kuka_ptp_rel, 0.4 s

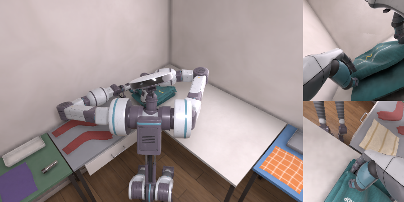R joints 121 19 -95 113 87 -85 -44, 569 62 71, 44 -40 -81, -60 54 -59, 24, tips 22 35 153, 30 80 155, 6 79 155. L joints 80 70 -65 116 60 -10 11, 725 208 73, 44 -39 -81, -60 55 -59, 22, tips 22 -36 154, 30 -77 155, 6 -79 155. Torso joints 369. Base. Camera -788 -133 1292, 74 10 -66, 9 -99 -5

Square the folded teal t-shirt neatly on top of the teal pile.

R: PTP_REL {A1 -0.34, A2 0.08, A3 -0.23, A4 -0.10, A5 -0.42, A6 0.20, A7 -0.14}
R: GRIP(9.4)
R: SET_thumb({thumb_x 0.2, thumb_y 5.7, thumb_z 0.1})
R: SET_index({index_x 0.0, index_y -6.0, index_z 0.1})
R: SET_middle({middle_x 0.0, middle_y -7.7, middle_z -0.1})
L: PTP_REL {A1 -0.23, A2 -0.47, A3 0.02, A4 -0.43, A5 -0.29, A6 0.06, A7 -0.03}
L: GRIP(0.0)
L: SET_thumb({thumb_x 0.2, thumb_y -5.2, thumb_z -1.0})
L: SET_index({index_x 0.0, index_y 8.1, index_z 0.0})
L: SET_middle({middle_x 0.0, middle_y 5.5, middle_z -0.9})
